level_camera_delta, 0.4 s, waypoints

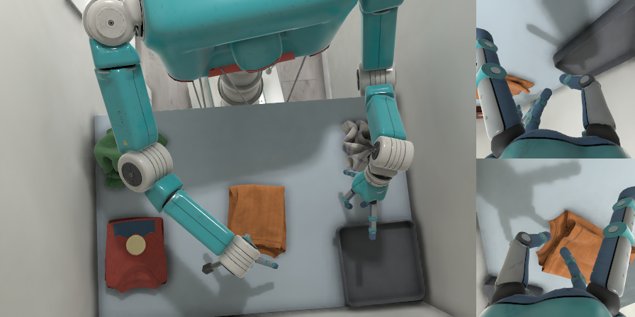R 10 1063 -115, 3 100 -7, 36 5 93, 25, tips 0 -19 123, 96 0 108, 0 19 123, -96 0 109. L 307 1000 11, -11 86 -50, 98 17 9, 22, tips 0 17 123, 96 0 109, 0 -18 123, -96 0 109. Base. Camera 1932, 0 99 13, 100 0 0

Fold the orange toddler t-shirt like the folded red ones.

R542511654507461506510t500495500i499500501m500505500r500500500 L500500500i499500501m500500500r500500500 B500500500
